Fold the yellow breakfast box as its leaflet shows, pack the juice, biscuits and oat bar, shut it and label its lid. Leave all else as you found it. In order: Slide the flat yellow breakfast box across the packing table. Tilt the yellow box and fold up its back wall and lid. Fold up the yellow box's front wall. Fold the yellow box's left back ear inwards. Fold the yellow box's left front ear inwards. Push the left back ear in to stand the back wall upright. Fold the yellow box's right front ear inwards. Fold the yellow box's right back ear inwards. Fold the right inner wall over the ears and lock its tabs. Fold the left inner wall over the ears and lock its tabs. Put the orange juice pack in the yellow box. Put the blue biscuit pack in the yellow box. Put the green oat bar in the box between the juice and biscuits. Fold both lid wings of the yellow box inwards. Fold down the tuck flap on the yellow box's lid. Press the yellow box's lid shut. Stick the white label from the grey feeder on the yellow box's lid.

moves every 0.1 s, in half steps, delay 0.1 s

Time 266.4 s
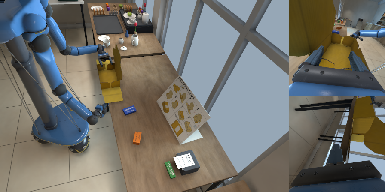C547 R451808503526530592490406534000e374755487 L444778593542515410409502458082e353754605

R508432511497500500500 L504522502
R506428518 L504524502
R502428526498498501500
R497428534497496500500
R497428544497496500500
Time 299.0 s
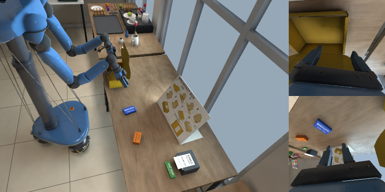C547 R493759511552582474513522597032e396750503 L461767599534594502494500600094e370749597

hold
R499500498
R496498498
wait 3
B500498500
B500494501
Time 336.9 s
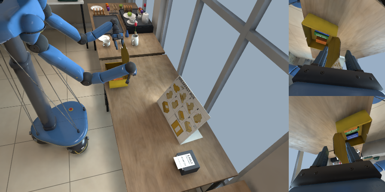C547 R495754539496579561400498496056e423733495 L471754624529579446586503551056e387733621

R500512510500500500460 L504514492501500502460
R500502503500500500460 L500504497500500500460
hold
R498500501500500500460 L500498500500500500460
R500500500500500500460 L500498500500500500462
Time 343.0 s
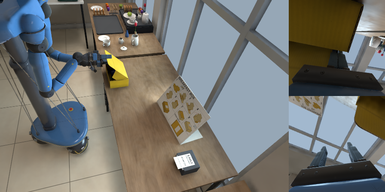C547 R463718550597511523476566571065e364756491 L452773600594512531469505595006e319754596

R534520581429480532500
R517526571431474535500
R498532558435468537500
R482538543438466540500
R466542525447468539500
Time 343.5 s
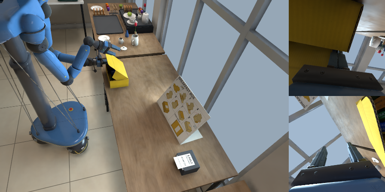C547 R469724569583551523445582517065e383750512 L452773601594512531469505595006e319754596

R457544509459472535500
R459542498475482523500
R464540491491494511500
R473542490497500510500
R480544492496500515500
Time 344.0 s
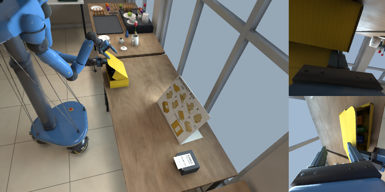C547 R459736572562577518426564479065e387748518 L452773601594512531469505595006e319754596

R489552495496500518500
R499556498494502519500
R510556500494502519500
R518552504496500518500
R527548507496500518500
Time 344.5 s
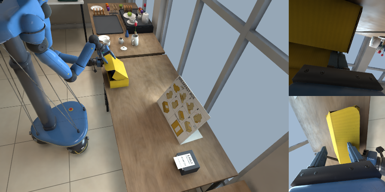C547 R457749571548587514417550476065e387748517 L452773601594513531469505595006e319754596

R530542508496500518500
R522524504497502510500
R511510502
L499500498
hold
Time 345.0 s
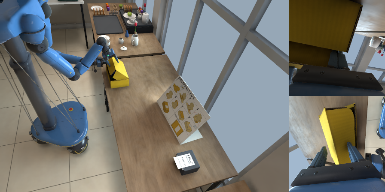C547 R462757572536593511411538475065e392746519 L452773601594512531469505595006e319754596

L499500498501500502516
R503502500
hold
hold
hold
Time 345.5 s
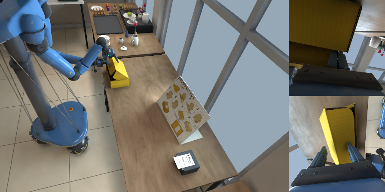C547 R461757572537592511411538475065e392746519 L452773600594513531469504595014e319754596

hold
L498500501
L482500499
L465498493
L459496491
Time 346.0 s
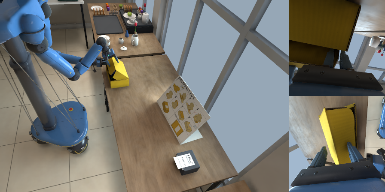C547 R461757572537592511411538475065e392746519 L450773600594513531469504595022e317754597

L454494499497498500500
L446478527493492500500
L445464560485486503478
L478470585474476509500
L517484594466468515500
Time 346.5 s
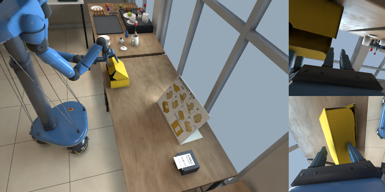C547 R461757572537592511411538475065e392746519 L435767608591518537461512591022e304750597

R506504501500500500500 L544504584461470521500
L559522568458478528500
L572530549457492533500
R504502499 L582532527453506537500
L585528512452520540500
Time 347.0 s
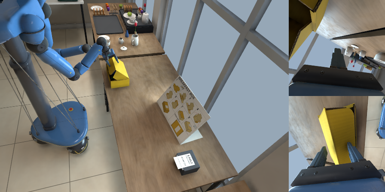C547 R461757572536593511411538474066e392746519 L448770626576550542440529575000e326755592

L587516494452536542500
L582502480453548544500
L569488472456554542500
L556480464460556537500
L548480458464550531500
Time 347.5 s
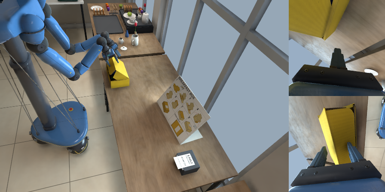C547 R461757572536593511411538474066e392746519 L471773624552585488454540579000e369748606

L545482453466544527500
L542496442472536523500
L542514432479526518500
L544528424483518515500
L540538422489512508500
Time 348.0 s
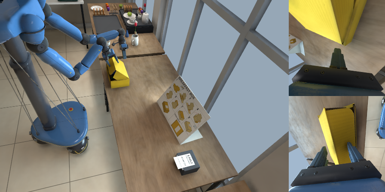C547 R461757572536593511411538474065e392746519 L483771609518584449474554580000e397727614

L534548424495506504500
L516542441
L502530459
R502512499503500493500 L495526469500498500500
R499524496503498488500 L496520471
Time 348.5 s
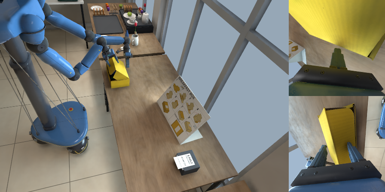C547 R461757572536593511411538474065e392746519 L490781591511582443476557578000e406718609

R502528496503498488500 L498512484
R505528496503500490500
R506528498501500492500 L496504498
R507528500501500492500
R502528499503502493500
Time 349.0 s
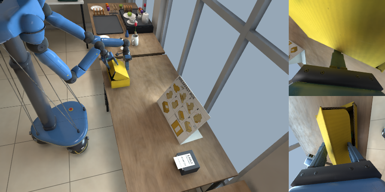C547 R461764572543589513415545474066e387749514 L489784588512582443476558578000e405720607

R496526498503502493500
R493526497500500497500
R493526497498500504500
R497524500497500512500 L497502500
R502520499495500521500
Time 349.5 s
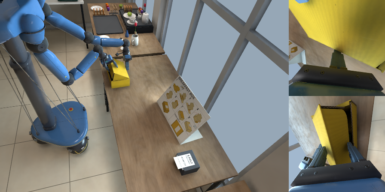C547 R460770571546588514416548474066e383751510 L489783588512582443476558578000e405720607

R504516499493502527500
R504514499492502526527
R503510500495500516500
hold
hold
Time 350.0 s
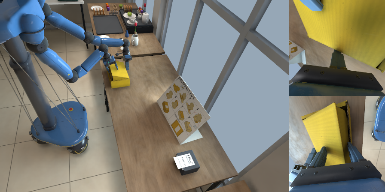C547 R460773571529595508409530472067e390748515 L489783588512582443476558578000e405720607

hold
R500498500
hold
R493500497497500510500
R489504495494500519500
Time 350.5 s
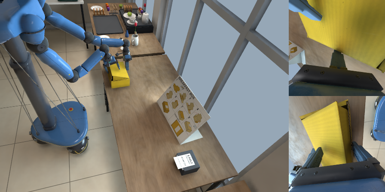C547 R460774571527596508408529472094e390748515 L489784588511582443476558578000e405720607

R490508497494500522500
R493514497494500522500
R494522499494500522500
R496524498494500519500
R499522498495500516500
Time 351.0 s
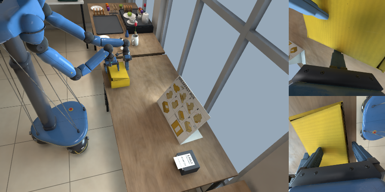C547 R458777571509600503405509471094e396744519 L489784588511582443476558578000e405720607

R499520498495500514500
R499512498
hold
hold
R497480500505500484500 L512456513
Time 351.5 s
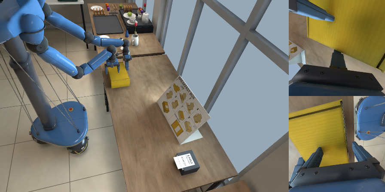C547 R458779571501600500404501471094e399742520 L489784588512582443476558578000e405720607

R494454499510500466500 L526414526498498501500
R493436497512500459500 L533408518496484505500
R499434496515502459460 L534424505493470510500
R529436489521512468460 L536428499489460513500
R566436482525520477460 L538432497491456514500
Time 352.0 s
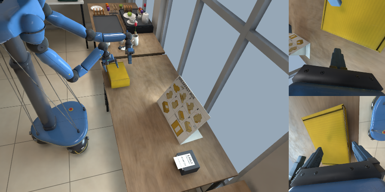C547 R457767570529595509409531473094e389748515 L496766591515580442464559573000e409714609

R586438475527524483500 L530452498494468512500
R592438470530524483460 L519472499496482508500
R592436470531524485460 L507488500498492504500
R588432471528524487465
R577440474525520490500
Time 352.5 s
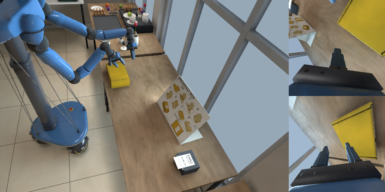C547 R480750563549583525413550504047e396747512 L502755591522579443442558557000e411711609

R565450480521516492500 L498500501
R543466488514512495500
R524482492508506497500
R510492497
R502496499
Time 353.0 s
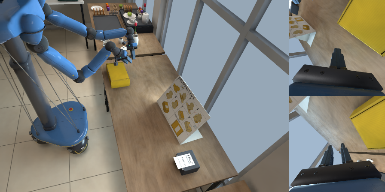C547 R495738558558575531419553524026e405743511 L502755591522579443442558558000e411712609

hold
hold
B500499501
B500495507
B499486518
